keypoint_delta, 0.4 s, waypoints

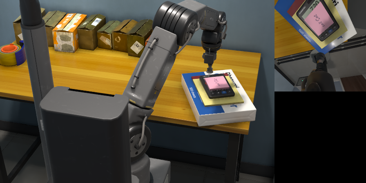R 237 825 1423, 1 100 1, 95 0 -32, 40. Base. Camera 1001, -1 54 84, 100 3 0

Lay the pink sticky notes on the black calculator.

R479498469498500497498500499 B500499500
